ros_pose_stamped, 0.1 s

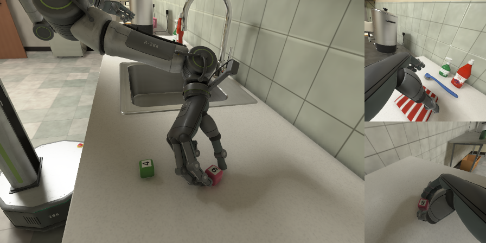R 513 -909 935, 23 -61 -76, -95 -30 -4, 41, tips 18 24 148, 28 83 149, 7 84 149, -12 48 79, -25 47 71. L 649 314 1085, 67 -41 -62, -62 -77 -16, 114, tips 18 13 147, 25 -124 148, 5 -124 149, -15 -125 145, -33 -123 122. Camera 318 -1121 1241, 40 73 -55, 89 -45 6
right_pose: {position: {x: 0.5131, y: -0.9088, z: 0.9354}, orientation: {x: 0.752, y: -0.561, z: 0.291, w: 0.187}}
right_gripper: {position: 0.0415}
right_thumb: {thumb_x: 0.0184, thumb_y: 0.0241, thumb_z: 0.1484}
right_index: {index_x: 0.0280, index_y: 0.0827, index_z: 0.1495}
right_middle: {middle_x: 0.0072, middle_y: 0.0840, middle_z: 0.1492}
right_ring: {ring_x: -0.0118, ring_y: 0.0476, ring_z: 0.0788}
right_little: {little_x: -0.0250, little_y: 0.0469, little_z: 0.0709}
left_pose: {position: {x: 0.6493, y: 0.3136, z: 1.0852}, orientation: {x: 0.835, y: -0.333, z: 0.431, w: 0.076}}
left_gripper: {position: 0.1142}
left_thumb: {thumb_x: 0.0179, thumb_y: 0.0126, thumb_z: 0.1470}
left_index: {index_x: 0.0251, index_y: -0.1241, index_z: 0.1484}
left_middle: {middle_x: 0.0048, middle_y: -0.1245, middle_z: 0.1491}
left_ring: {ring_x: -0.0149, ring_y: -0.1253, ring_z: 0.1447}
left_little: {little_x: -0.0334, little_y: -0.1230, little_z: 0.1224}

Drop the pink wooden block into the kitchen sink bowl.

right_pose: {position: {x: 0.5135, y: -0.9102, z: 0.9354}, orientation: {x: 0.750, y: -0.563, z: 0.289, w: 0.191}}
right_gripper: {position: 0.0322}
right_thumb: {thumb_x: 0.0174, thumb_y: 0.0291, thumb_z: 0.1484}
right_index: {index_x: 0.0280, index_y: 0.0767, index_z: 0.1495}
right_middle: {middle_x: 0.0072, middle_y: 0.0790, middle_z: 0.1492}
right_ring: {ring_x: -0.0119, ring_y: 0.0477, ring_z: 0.0780}
right_little: {little_x: -0.0247, little_y: 0.0469, little_z: 0.0710}
left_pose: {position: {x: 0.6492, y: 0.3137, z: 1.0852}, orientation: {x: 0.835, y: -0.333, z: 0.431, w: 0.076}}
